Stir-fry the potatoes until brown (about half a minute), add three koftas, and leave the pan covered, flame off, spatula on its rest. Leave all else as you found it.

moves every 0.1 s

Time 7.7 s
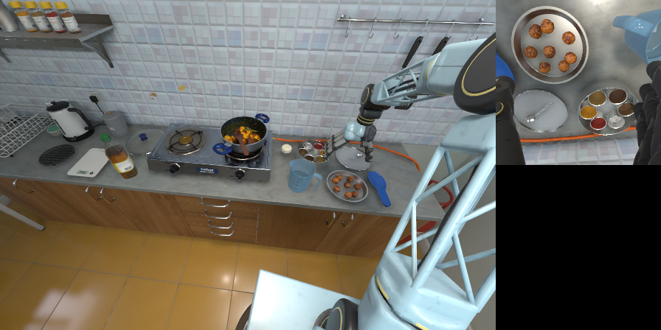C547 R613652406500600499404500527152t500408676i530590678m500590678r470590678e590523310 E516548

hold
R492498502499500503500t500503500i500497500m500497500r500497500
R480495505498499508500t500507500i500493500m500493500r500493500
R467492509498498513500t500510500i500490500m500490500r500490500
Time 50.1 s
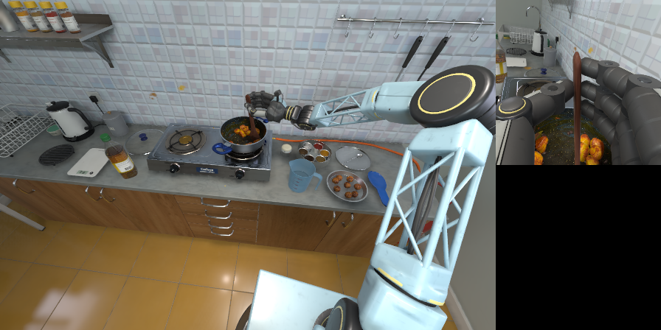C547 R503617453412503548547486587001t500485675i530508677m500509677r470511678e602549335 E516548

R481498470495500502500
R475499475495500503500i500487494r500483492
R468499483495501503500
R463499491495501502500
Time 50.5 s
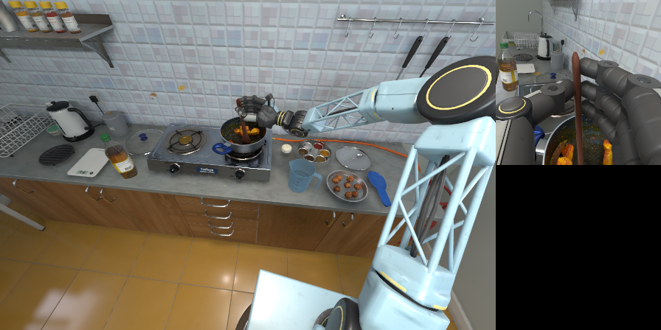C547 R492617444413503549548493587001t500485675i530507677m500509677r470512678e600544331 E516548

R462499501
R463499509498500501500
R467500518
R472500525500501500500
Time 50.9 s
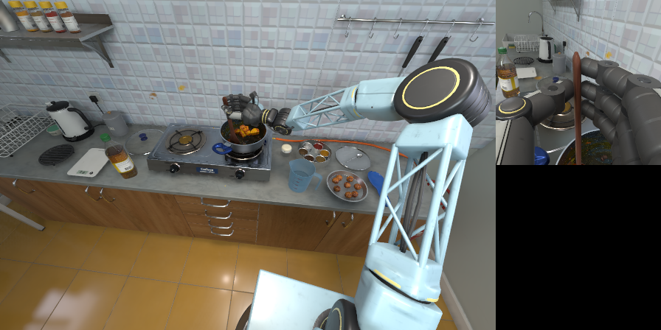C547 R477616449413504549548495587001t500485675i530508677m500509677r470511678e593547337 E516548

R480500532502501499500
R488500535503501498500
R499501536504501498500
R509501534505501498500
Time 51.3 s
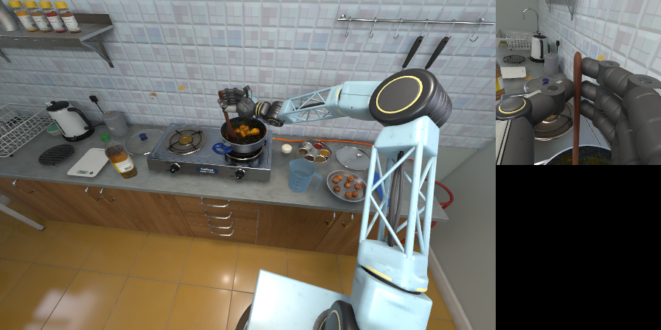C547 R473617464413504549549490587001t500485675i530509677m500509677r470510678e588554345 E516548

R519502530505501497500
R526501525505501497500
R532501517505500498500
R536502509504500498500
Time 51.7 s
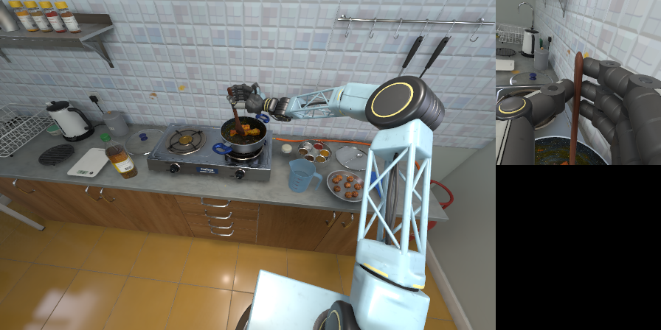C547 R484618473413504550548482586001t500485675i530510678m500509677r470509677e589559348 E516548

R538501499503500499500
R537499490502500499500t500526487i500483493m500482491r500487494
R534500482e517486484
R529500475499500500500e515482481
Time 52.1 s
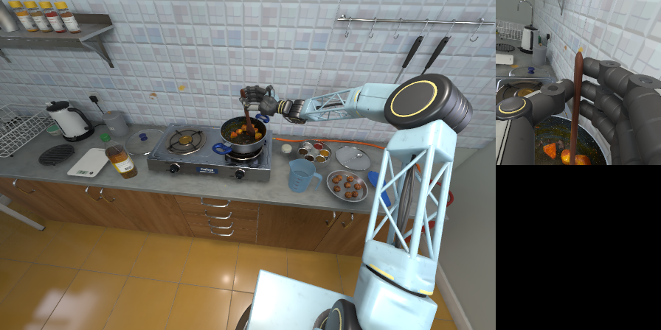C547 R499618468413504550548480585001t500485675i530509678m500509677r470509678e596556343 E516548

R520498468498499501500
R512497465497499502500
R502497465496499502500
R492498466495499502500
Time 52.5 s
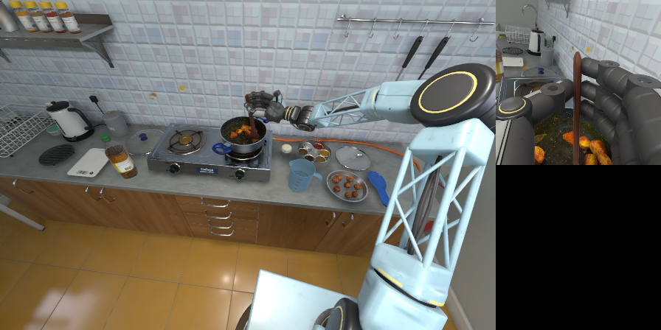C547 R503617454413504550549486586001t500485675i530508677m500509677r470511678e602548334 E516548

R482498469495498503500i500486494r500484493
R475498475495498503500
R469499483495498503500i500489494r500481491
R464499491495498502500
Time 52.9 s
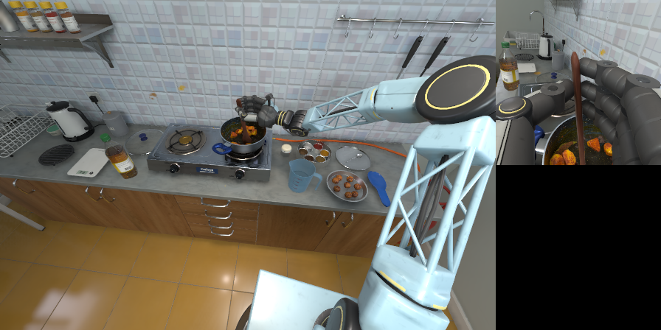C547 R492616444412503547547493588001t500485675i530506677m500509677r470513679e600544331 E516548

R462500501496499502500
R463500509497499501500
R467500517499499501500
R472500525501499500500
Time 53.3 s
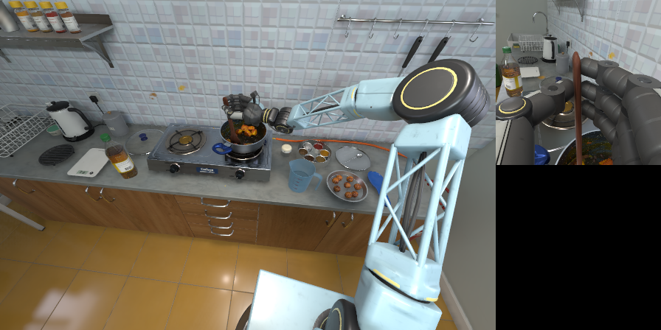C547 R477617449411504546545495589001t500485675i530508677m500509677r470511678e593547338 E516548

R480500531502499499500
R489501534503499498500i500487494r500484493
R500501534505499498500
R509501534505499498500
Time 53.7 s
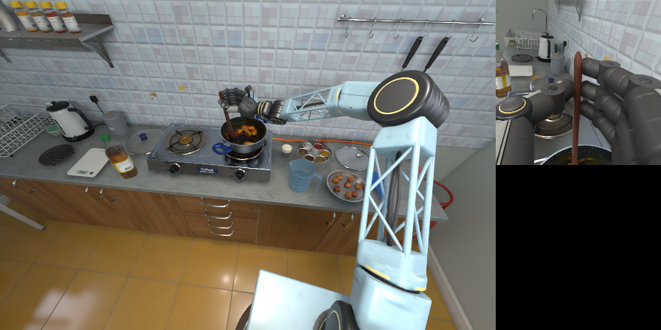C547 R474617463410504543543489590001t500485675i530509677m500509677r470510677e587555346 E516548

R518502530505498498500
R526501524505498498500
R533502516505499498500
R537501509504499499500
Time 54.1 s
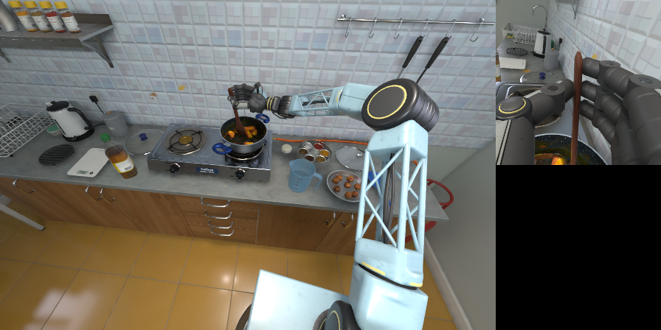C547 R485618472409504541540481590001t500485675i530509677m500509677r470510677e588561349 E516548

R539500499503498500500e514498494
R539500491501498500500e516493490
R534499481500498500500
R529499477499498500500
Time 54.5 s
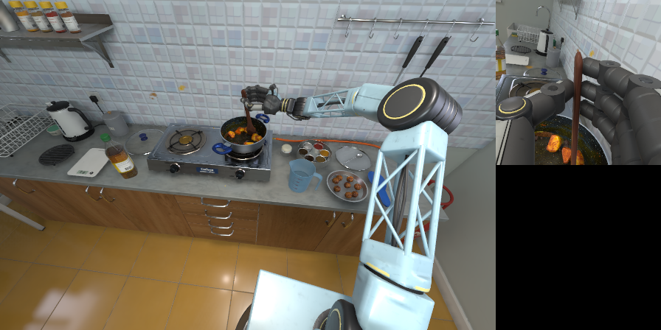C547 R500618467408503539538481591001t500485675i530509677m500509677r470510677e595559346 E516548

R516499483
hold
R499500500
hold
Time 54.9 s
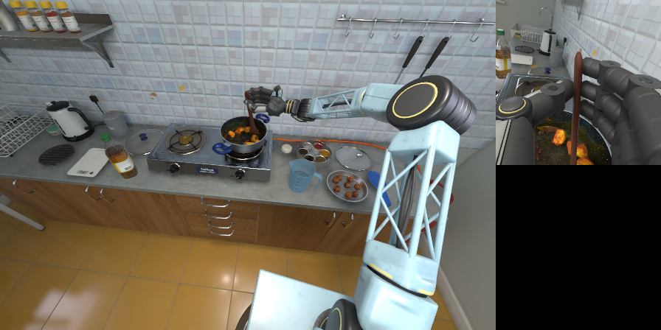C547 R503618464408504538537481591001t500485675i530509677m500509677r470510677e598557343 E516548

hold
hold
hold
hold
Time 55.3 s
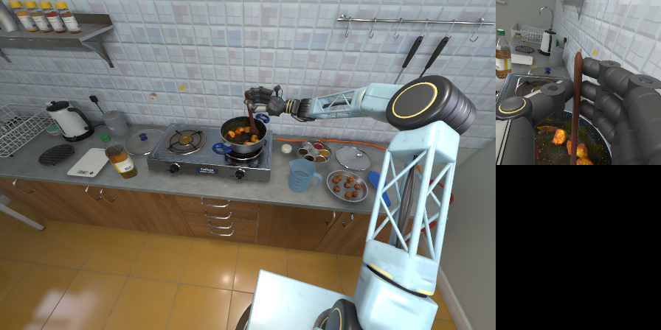C547 R503618464408504538537481591001t500485675i530509677m500509677r470510677e598557343 E516548

hold
hold
hold
hold
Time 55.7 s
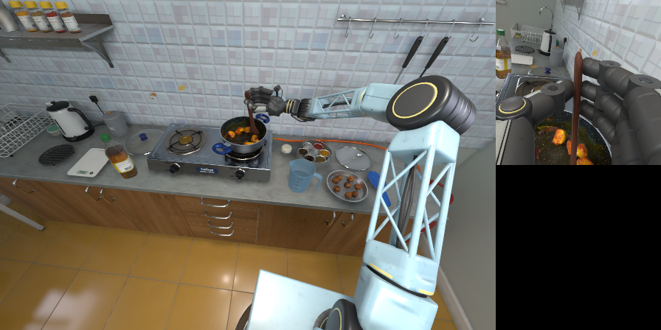C547 R503618464408504538537481591001t500485675i530509677m500509677r470510677e598557343 E516548

hold
hold
hold
hold
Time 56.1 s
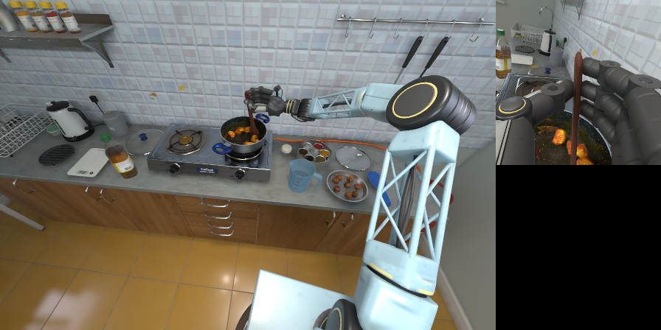C547 R503618464408504538537481591001t500485675i530509677m500509677r470510677e598557343 E516548

hold
Ri500485493
hold
hold
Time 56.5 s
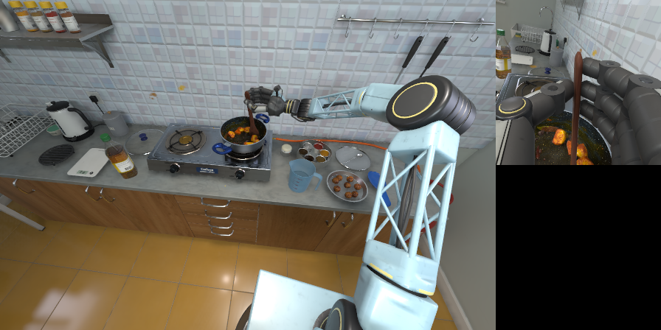C547 R503618464408504538537481591001t500485675i530509677m500509677r470510677e598557343 E516548

hold
hold
R504499485498499501500
R507498470496498502500
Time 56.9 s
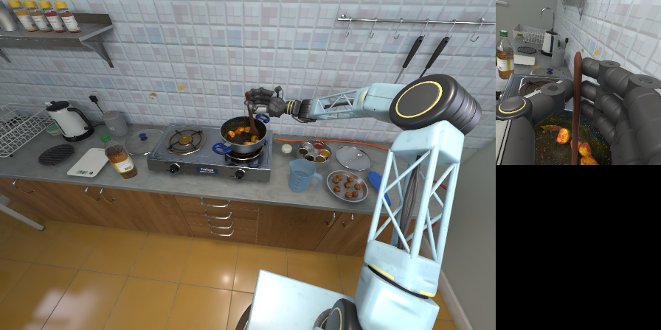C548 R504618460407503537536483592001t500485675i530509677m500509677r470510678e599556341 E516548

R503496463495498502500
R494497466494497502500
R483499471494497502500
R476499476495497502500i500488495
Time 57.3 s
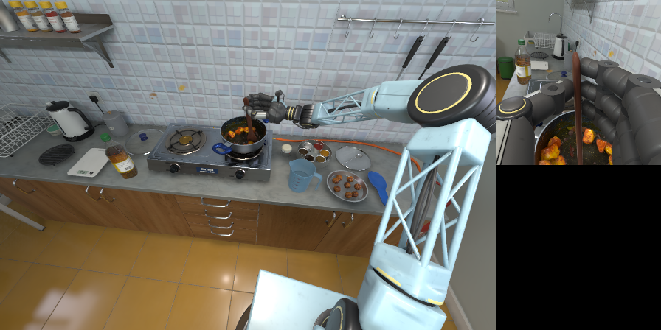C547 R500617447406503534534491594001t500485675i530507676m500509677r470512678e601549335 E516548

R468499483495497501500
R464499491496497501500i500490496r500480491
R463499500497497501500e482504511
R464500509498497501500e480509516
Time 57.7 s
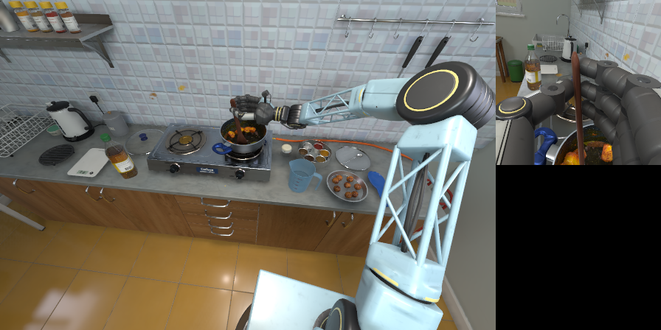C547 R485616444405504530530495595001t500485675i530507677m500509677r470512678e596548337 E516548

R467500518500497501500e480514520
R472501525501498500500e482519522
R481501530503498500500e483522521
R490501533504498500500i500487494r500484493
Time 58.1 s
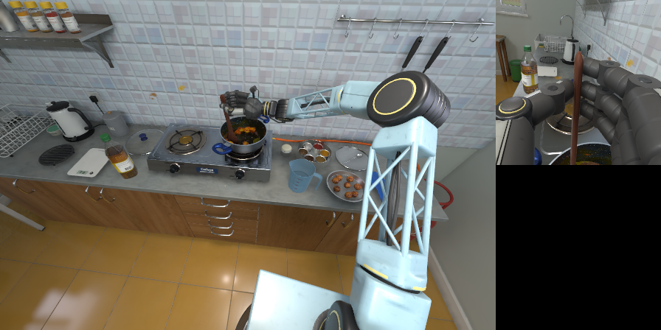C547 R475617455403503526525492596001t500485675i530509678m500509677r470509677e587556346 E516548

R500501535506498499500i500485493r500486494
R510501534506498499500
R520501530506498499500
R527502525505498499500
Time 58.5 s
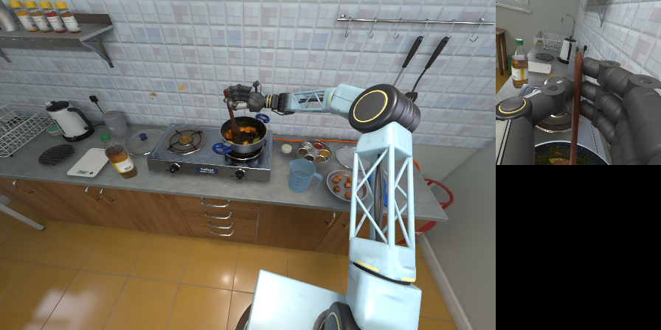C547 R480617468403503522521484596001t500485675i530509678m500509677r470509677e584566353 E516548

R534501517504499500500
R538500509503499500500
R539500500502498500500
R538500491501497500500
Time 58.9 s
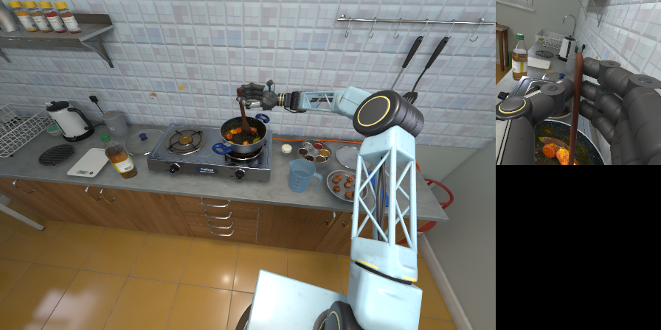C547 R495618471402503520519481596001t500485675i530510678m500509677r470509677e589570354 E516548

R535499482499497500500
R529497475497498501500e517483485
R520497470496498501500
R511498467495497501500
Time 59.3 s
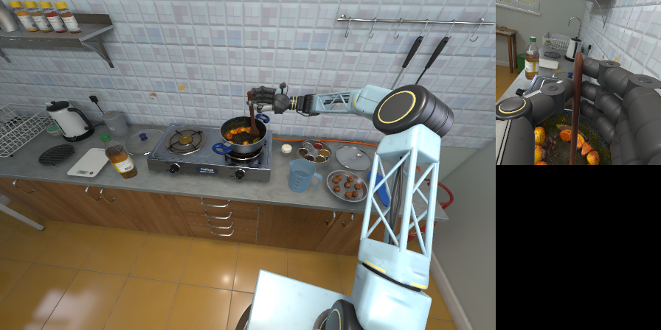C547 R507617460401502517516485598001t500485675i530509678m500509677r470509678e597564348 E516548

R500498466494496500500
R490498467494497500500
R479498471495497501500
R473499478496497501500
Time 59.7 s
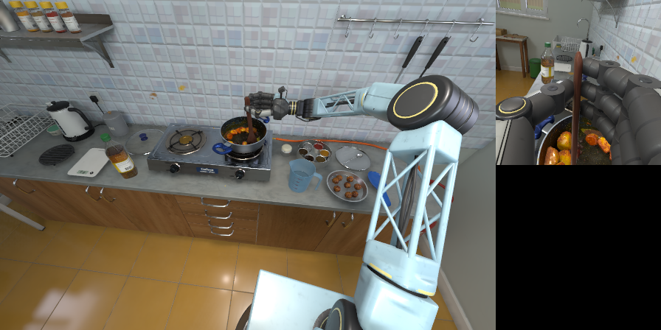C547 R502616447401502513513493599001t500485675i530509678m500509677r470510678e598556343 E516548

R468499487497497500500
R466500494498497500500
R470500502500497500500
R476501510501498500500
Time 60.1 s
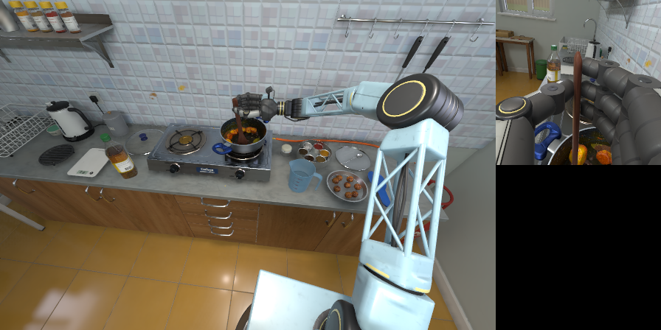C547 R489616446400503509509494599001t500485675i530509678m500509677r470510678e593557345 E516548

R482500516502498500500
R487500520503498500500e485515515
R494501524504498500500
R498501525504499500500
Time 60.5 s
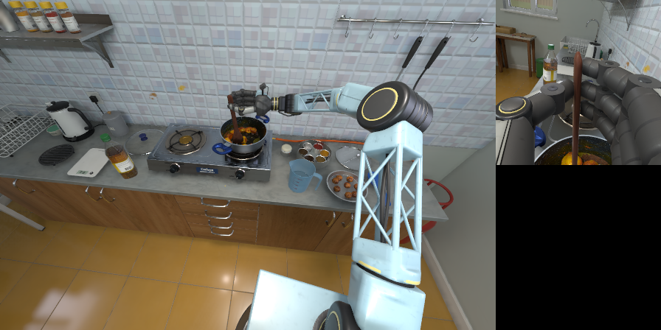C547 R484617455400503506505490599001t500485675i530509678m500509677r470510678e587563351 E516548

R503501525504499500500
R506501524504499500500
R510501522504499501500
R515501519504499501500
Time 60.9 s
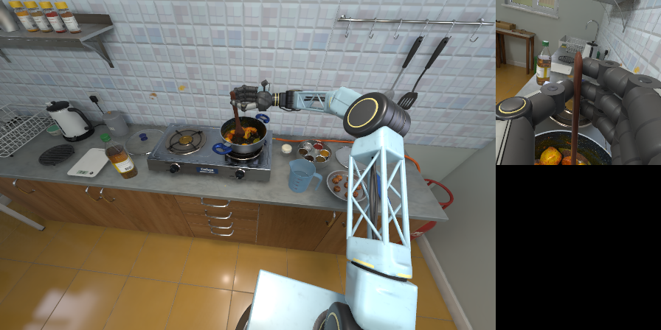C547 R487617464400503504503484599001t500485675i530509678m500509677r470509677e584573357 E516548

R518500513503499500500
R520500507i500483492r500487494
R520500500500499500500
R521499494
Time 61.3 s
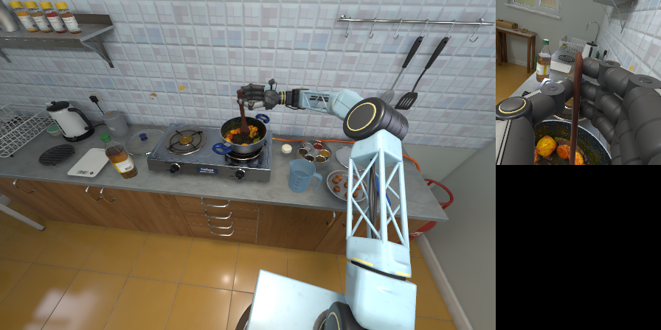C547 R495618467400503502501483599001t500485675i530509678m500509677r470509678e586577359 E516548

R518499488499499500500
R515498482498498500500
R510499478496498500500
R506498476496499500500
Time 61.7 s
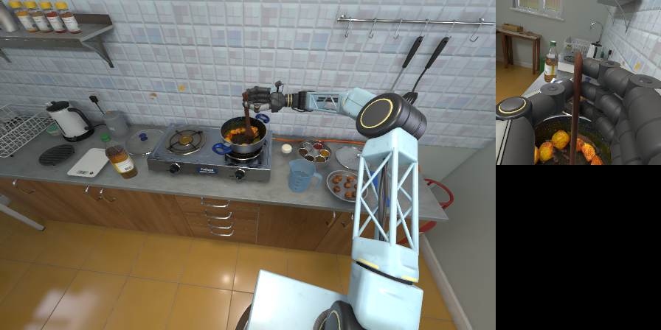C547 R501617459400502501500487599001t500485675i530509678m500509677r470509678e591572354 E516548

R500498475496499500500e504479487
R496498475496499500500
R490499478496498499500
R487499482
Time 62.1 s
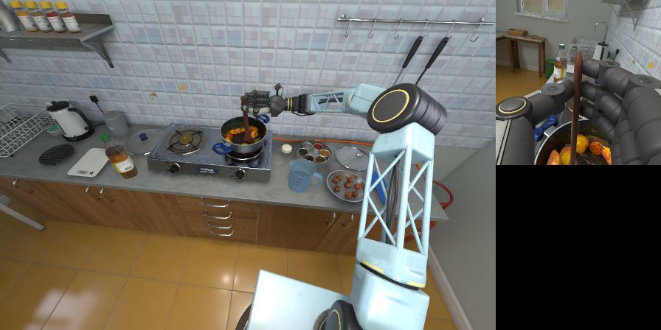C547 R498617449400503499499493600001t500485675i530509677m500509677r470509678e593564349 E516548

R483499488498499500500
R481500493
R480500499500499500500
R480500505
